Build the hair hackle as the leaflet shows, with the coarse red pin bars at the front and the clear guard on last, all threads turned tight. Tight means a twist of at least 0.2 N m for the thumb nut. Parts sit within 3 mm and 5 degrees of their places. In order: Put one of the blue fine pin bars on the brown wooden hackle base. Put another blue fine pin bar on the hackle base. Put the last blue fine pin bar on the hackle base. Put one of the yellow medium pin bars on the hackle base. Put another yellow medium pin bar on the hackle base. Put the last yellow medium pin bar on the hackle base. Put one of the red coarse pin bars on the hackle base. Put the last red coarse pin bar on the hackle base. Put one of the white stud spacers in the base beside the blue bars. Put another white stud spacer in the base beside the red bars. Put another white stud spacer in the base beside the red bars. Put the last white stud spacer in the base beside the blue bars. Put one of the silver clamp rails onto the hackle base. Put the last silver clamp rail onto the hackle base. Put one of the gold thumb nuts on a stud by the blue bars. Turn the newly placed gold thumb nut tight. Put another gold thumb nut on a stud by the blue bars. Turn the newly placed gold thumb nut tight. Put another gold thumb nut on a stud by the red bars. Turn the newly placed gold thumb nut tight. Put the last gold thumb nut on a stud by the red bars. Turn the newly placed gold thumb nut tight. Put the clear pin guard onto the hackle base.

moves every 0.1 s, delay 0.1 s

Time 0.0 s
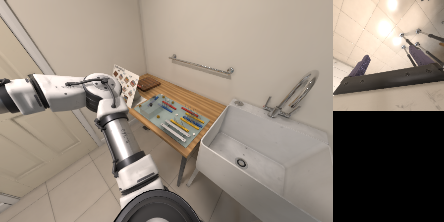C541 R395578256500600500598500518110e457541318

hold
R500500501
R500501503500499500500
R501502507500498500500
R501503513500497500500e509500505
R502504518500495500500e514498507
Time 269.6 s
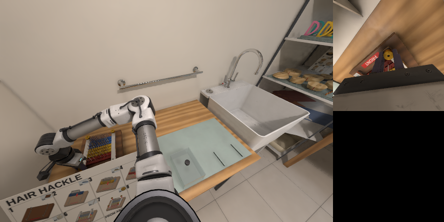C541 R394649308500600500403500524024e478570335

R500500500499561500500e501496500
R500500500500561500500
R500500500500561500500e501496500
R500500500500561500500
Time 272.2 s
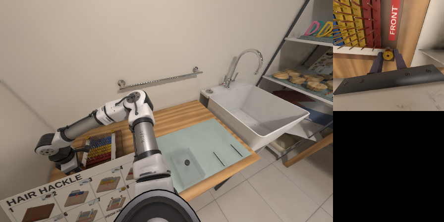C541 R394650308500600500560500420031e476563333

R500500500500455500500e502503501
R500500499500442500500
R500500500500439500500e502503501
R500500500500439500500
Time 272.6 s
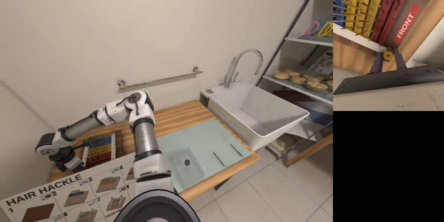C541 R394649308500600500592500460031e477565334

R500500500500439500500e502503501
R500500500500439500500
R500500500501438500500e502503501
R500500500501439500500
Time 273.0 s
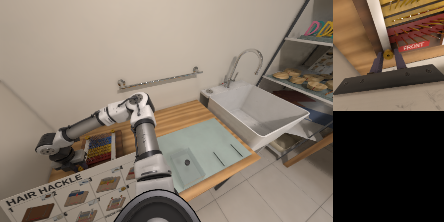C541 R394649308500600500591500542031e477567334

R500500500500439500500e499503500
R500500500500439500500
R500500500500439500500e500501500
R500500500500439500500
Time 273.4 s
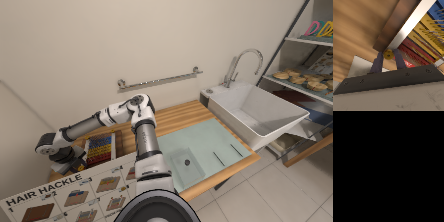C541 R394649308500600500529500596031e477568334

R500500500501439500500e500500500
R500500500501439500500
R500500500500439500500e499502500
R500500500500439500500
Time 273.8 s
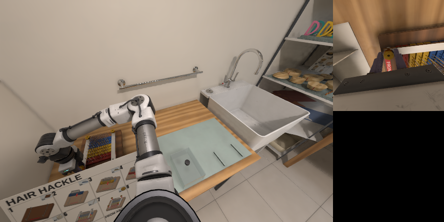C541 R394649308500600500447500585031e478569335

R500500501500439500500e500500500
R500500500501439500500
R500500500501439500500e500501500
R500500500500438500500
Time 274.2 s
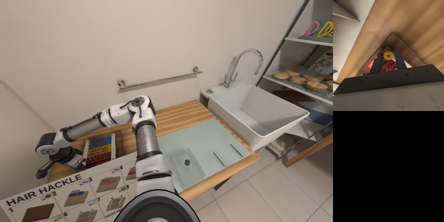C541 R394650308500600500401500517031e478570335

R500500501500439500500e500501500
R500500500500439500500
R500500500500439500500e500500500
R500500500500439500500
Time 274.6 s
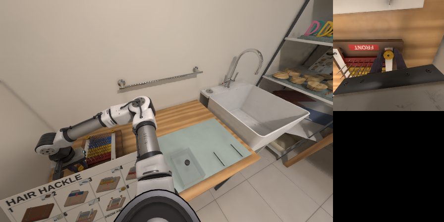C541 R394649308500600500422500438031e478571335

R500500500500443500500e500500500
R501500500500462500500
R500500500
R500500500500497500500
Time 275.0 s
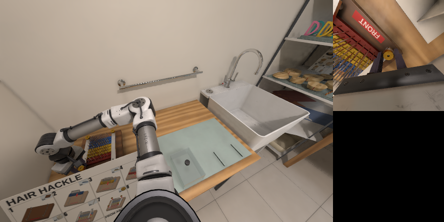C541 R394649308500600500484500401031e478572335

hold
hold
R500500500500500500469
hold
hold
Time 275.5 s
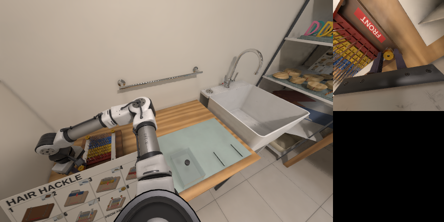C541 R394649308500600500487500401031e478572335

hold
hold
hold
R500500500500513500500
R500500500500536500500e500499500
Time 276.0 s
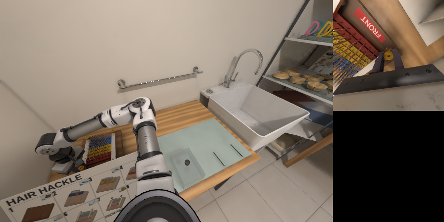C541 R394649308500600500486500401024e478572335

R500500500500554500500e501496500
R500500500500560500500
R500500500500561500500e500499500
R500500500500561500500e500498500
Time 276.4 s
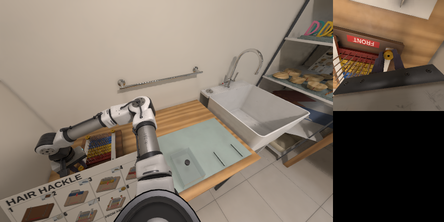C541 R394649308500600500424500435024e478571335

R500500500500561500500
R500500500500561500500e501497500
R500500500500561500500
R500500500500561500500e501496500
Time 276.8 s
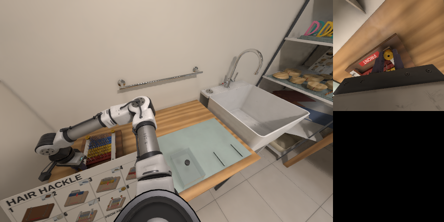C541 R394649308500600500401500513024e478571335

R500500500500561500500e501496500
R500500500500561500500
R501500500500561500500e501497500
R501500500500561500500
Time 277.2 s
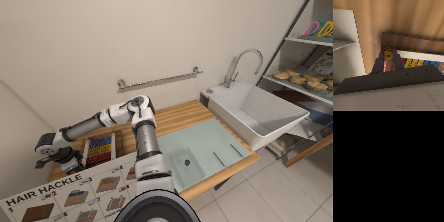C541 R394649308500600500444500583024e477570335

R501500500500561500500e501496500
R501500500500562500500e501496500
R501500500500562500500e499493499
R501500500500561500500
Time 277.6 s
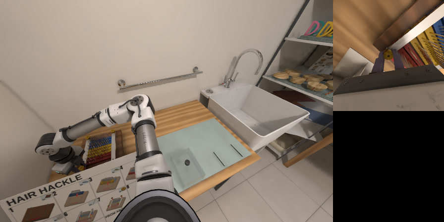C541 R394650308500600500525500597024e477569334

R501500499500561500500e501497500
R501500499500561500500e501497500
R501500499500561500500e499494499
R501500499500561500500
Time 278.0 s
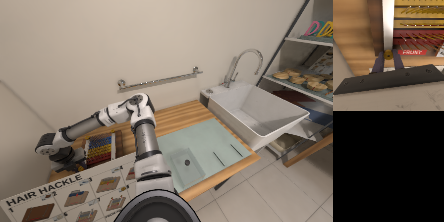C541 R394650308500600500589500546024e477567334

R500500499500561500500e499495499
R500500499500561500500
R500500499500561500500e500492499
R500500499500561500500
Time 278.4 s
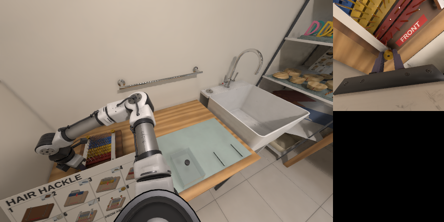C541 R394649308500600500593500464024e476565334

R500500499500549500500e500493499
R500500499500526501500
R500500499500508500500
hold
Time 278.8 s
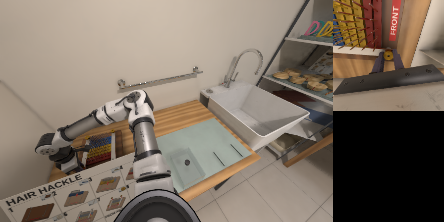C541 R394649308500600500561500420024e476563333

hold
R500500499500499500510
R500500499500499500507
hold
hold
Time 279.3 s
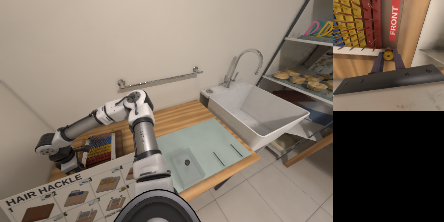C541 R394649308500600500560500420033e476563333

R500500501500496501500
R500500501500476500500
R500500500500455500500e501504501
R500500499500442500500
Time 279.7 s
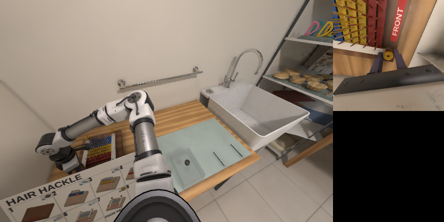C541 R394649308500600500575500434031e476564334

R500500500500439500500e501505501
R500500501500439500500e502503501
R500500500500439500500
R500500500500439500500e502503501
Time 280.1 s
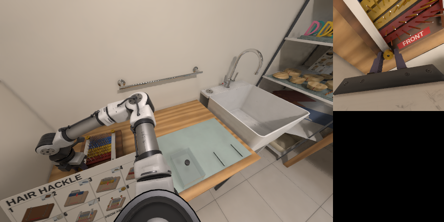C541 R394650308500600500598500522031e477566334

R500500500500439500500
R500500501501439500500e499503500
R500500500501439500500
R500500500500439500500e499503500
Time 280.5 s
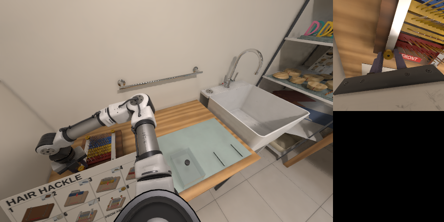C541 R394650308500600500557500582031e477568334

R500500500500439500500
R500500500500439500500e500501500
R500501499500439500500
R500500500500439500500e500501500
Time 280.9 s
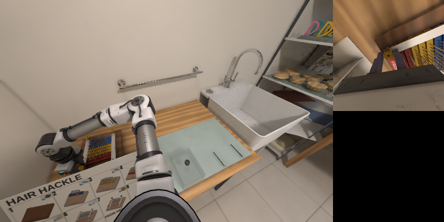C541 R394649308500600500477500597031e478569335

R500500500500439500500
R500499501501439500500e500499500
R500500500500439500500
R500500500500438500500e500501500
